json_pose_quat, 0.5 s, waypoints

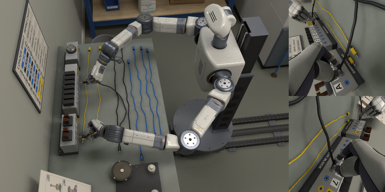R 753 -5 82, 78 -9 -62, -1 99 -15, 0, tips 14 37 126, 16 56 127, 6 44 66, -10 42 59, -21 40 53. L 753 334 82, 78 8 -62, 2 99 15, 0, tips 13 -35 125, 17 -54 126, 6 -44 66, -10 -42 59, -22 -41 53. Base. Camera 535 986 1322, -5 -57 -82, -99 12 -2
{"right": {"position": [0.753, -0.005, 0.082], "rotation": [0.428, -0.037, 0.901, -0.067], "gripper": 0.000, "thumb": [0.014, 0.037, 0.126], "index": [0.016, 0.056, 0.127], "middle": [0.006, 0.044, 0.066], "ring": [-0.010, 0.042, 0.059], "little": [-0.021, 0.040, 0.053]}, "left": {"position": [0.753, 0.334, 0.082], "rotation": [0.429, 0.040, 0.900, 0.066], "gripper": 0.000, "thumb": [0.013, -0.035, 0.125], "index": [0.017, -0.054, 0.126], "middle": [0.006, -0.044, 0.066], "ring": [-0.010, -0.042, 0.059], "little": [-0.022, -0.041, 0.053]}, "base": [0.000, 0.000, 0.000]}

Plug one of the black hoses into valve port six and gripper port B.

{"right": {"position": [0.755, -0.003, 0.073], "rotation": [0.444, -0.040, 0.892, -0.068], "thumb": [0.016, 0.048, 0.122], "index": [0.018, 0.046, 0.124], "ring": [-0.010, 0.042, 0.058], "little": [-0.021, 0.041, 0.053]}, "left": {"position": [0.756, 0.330, 0.073], "rotation": [0.444, 0.034, 0.893, 0.069], "thumb": [0.015, -0.046, 0.122], "index": [0.018, -0.045, 0.124]}}
